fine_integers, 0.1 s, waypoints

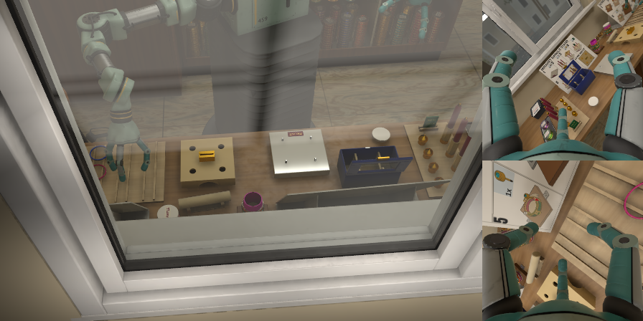R 433 -639 105, 45 -22 -87, -78 37 -50, 84, tips 0 -50 147, 43 26 147, -43 25 147. L 434 273 350, 60 -79 -7, -79 -59 -15, 142, tips 0 82 147, 71 -41 147, -71 -41 147. Base. Camera 1416 -694 1294, -57 24 -78, 41 91 -2
43274,-63893,10527,-14923,23663,-6310,8443,0,-5011,14659,4313,2570,14684,-4349,2532,14669,43362,27345,35028,17082,-10172,17159,14210,0,8199,14658,7108,-4106,14653,-7110,-4103,14653,0,0,0

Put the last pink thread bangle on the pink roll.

36161,-71143,8759,-14160,24124,-6575,8367,0,-5061,14652,4288,2569,14689,-4342,2591,14701,43395,27397,35018,17079,-10168,17170,14210,0,8202,14656,7109,-4107,14652,-7111,-4104,14652,65,6,-4
